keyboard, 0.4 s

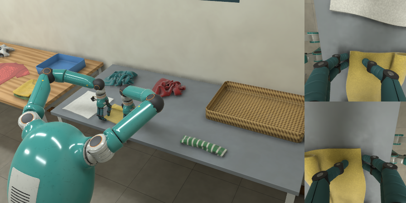R -237 1132 1449, -1 100 1, -50 0 -86, 32, tips 0 -25 146, 12 25 147, -12 24 146. L -403 1133 1539, 0 100 0, 49 0 87, 32, tips 0 25 145, 12 -24 147, -12 -24 147. Base. Camera 1153, -5 56 82, 100 10 0

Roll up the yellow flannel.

R> f3 L> d1 f2 w1 x1
